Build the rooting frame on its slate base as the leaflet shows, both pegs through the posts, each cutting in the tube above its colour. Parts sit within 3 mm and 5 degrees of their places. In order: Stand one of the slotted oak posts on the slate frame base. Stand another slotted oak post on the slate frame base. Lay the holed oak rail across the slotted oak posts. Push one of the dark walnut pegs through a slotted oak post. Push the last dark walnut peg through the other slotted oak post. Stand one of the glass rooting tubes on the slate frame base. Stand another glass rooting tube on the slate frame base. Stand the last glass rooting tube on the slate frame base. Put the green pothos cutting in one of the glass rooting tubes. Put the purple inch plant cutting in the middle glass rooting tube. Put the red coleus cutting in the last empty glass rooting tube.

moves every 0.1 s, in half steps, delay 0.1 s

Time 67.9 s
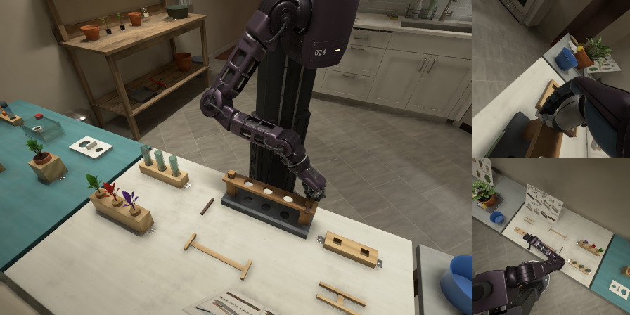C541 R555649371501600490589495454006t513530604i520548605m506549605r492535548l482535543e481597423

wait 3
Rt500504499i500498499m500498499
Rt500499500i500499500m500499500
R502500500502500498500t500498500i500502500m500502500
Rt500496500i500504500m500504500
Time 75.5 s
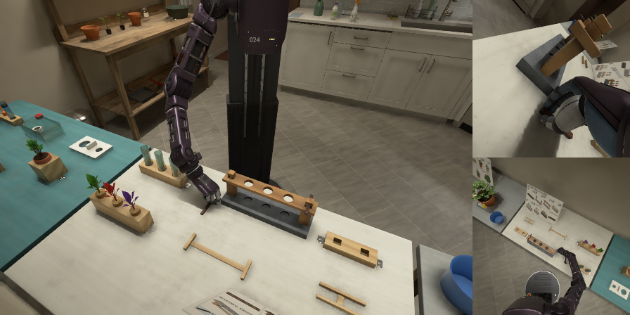C541 R473678391501599490588495453011t513528604i520552605m505552605r492534555l482533550e442600459

Rt501507498m500496498l501500498
R500498500m500497499l501500498
R502490500r500500498l501500498
R502480500r500500498
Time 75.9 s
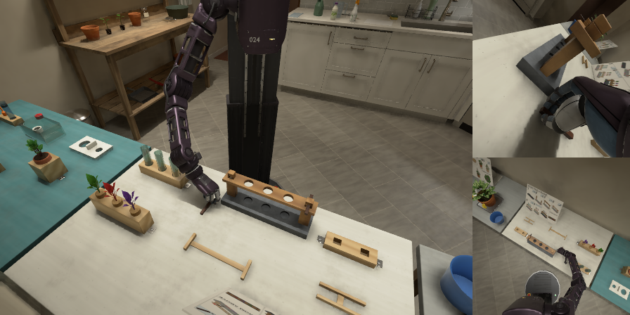C541 R473678391501599490588495453007t513530603i519549605m505549604r492534552l483533547e442600459

R502474502i500497499r500500498l500500498
R502470502m500497499r500500498l500500498
R502472500r500500498
R502476500
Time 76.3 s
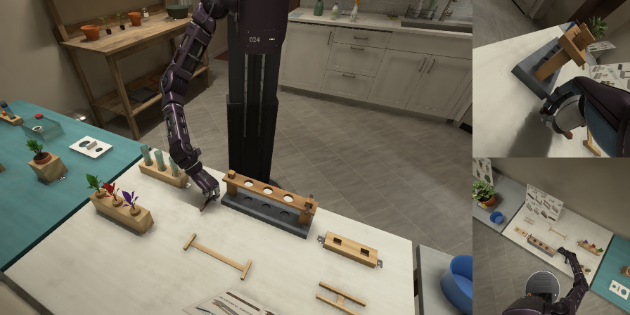C541 R473672391500599489588495453007t513530603i520549605m505549604r492533550l482533545e438598460

R502486502
Rr500501499l500501499
hold
hold
R495490510
